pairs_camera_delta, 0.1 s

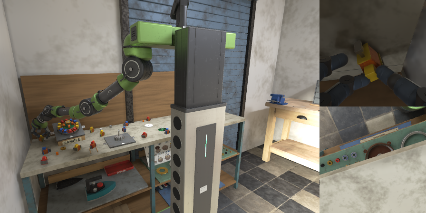R 412 84 1426, 1 97 23, -96 7 -26, 126, tips 0 -75 146, 12 74 147, -12 74 147. L -843 207 1215, -30 80 52, -90 -6 -43, 19, tips 0 12 146, 12 -38 147, -12 -10 145. Base. Camera 519, -1 -97 -23

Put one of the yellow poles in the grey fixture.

R: position x=+0 y=+0 z=+0 rotation rx=+0.0 ry=+0.0 rz=+0.1 index index_x=+0 index_y=+0 index_z=+0 middle middle_x=+0 middle_y=+0 middle_z=+0 | L: position x=+0 y=+0 z=+0 grip=-15 thumb thumb_x=+0 thumb_y=-11 thumb_z=-5 index index_x=+0 index_y=+0 index_z=+0 middle middle_x=+0 middle_y=+11 middle_z=-5
